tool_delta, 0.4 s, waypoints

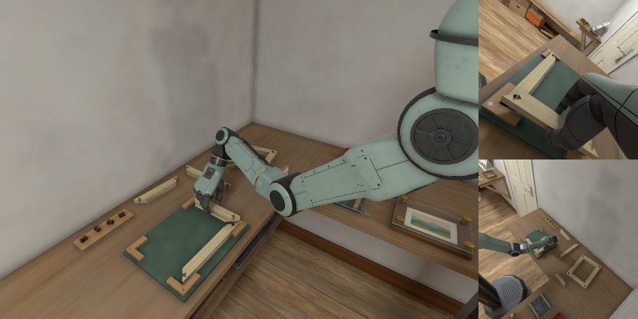R -94 660 703, 0 100 0, -58 1 -82, 20, tips 20 28 149, 20 80 150, 8 54 75, -13 51 68. Base. Camera 720, 0 54 84, 100 -1 0

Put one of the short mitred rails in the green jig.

R500502515500500500485t501512497i502488497m500500500r500500500 B500500500
